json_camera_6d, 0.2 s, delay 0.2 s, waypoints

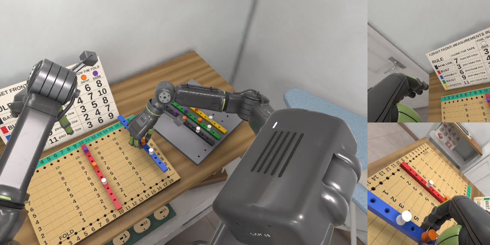R -150 74 1038, -9 56 82, -77 48 -42, 13, tips 15 32 125, 24 60 125, 7 60 126, -10 42 56, -22 42 51. L -315 -9 673, -7 59 80, 85 46 -26, 96, tips 15 12 123, 21 -106 124, 4 -106 125, -13 -107 122, -28 -104 102. Base. Camera 988, 7 -59 -81
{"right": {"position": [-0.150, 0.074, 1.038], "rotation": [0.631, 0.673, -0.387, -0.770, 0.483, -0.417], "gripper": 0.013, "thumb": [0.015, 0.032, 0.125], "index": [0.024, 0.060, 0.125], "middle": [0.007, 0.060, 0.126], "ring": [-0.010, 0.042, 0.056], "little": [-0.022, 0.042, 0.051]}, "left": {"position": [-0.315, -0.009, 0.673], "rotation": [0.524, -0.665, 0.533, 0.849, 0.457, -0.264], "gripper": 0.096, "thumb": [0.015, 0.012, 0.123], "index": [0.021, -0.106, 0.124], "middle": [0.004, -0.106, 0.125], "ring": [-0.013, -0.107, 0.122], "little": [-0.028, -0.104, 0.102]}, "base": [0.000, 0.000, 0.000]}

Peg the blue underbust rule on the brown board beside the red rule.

{"right": {"position": [-0.219, 0.121, 1.010], "rotation": [0.597, 0.692, -0.406, -0.797, 0.454, -0.399], "gripper": 0.000, "thumb": [0.017, 0.052, 0.118], "index": [0.023, 0.052, 0.123], "middle": [0.005, 0.050, 0.121], "ring": [-0.010, 0.042, 0.056], "little": [-0.021, 0.041, 0.051]}, "left": {"position": [-0.316, -0.009, 0.673], "rotation": [0.524, -0.665, 0.532, 0.849, 0.458, -0.263], "gripper": 0.096, "thumb": [0.015, 0.012, 0.123], "index": [0.021, -0.106, 0.124], "middle": [0.004, -0.106, 0.125], "ring": [-0.013, -0.107, 0.122], "little": [-0.028, -0.104, 0.102]}, "base": [0.000, -0.001, 0.000]}
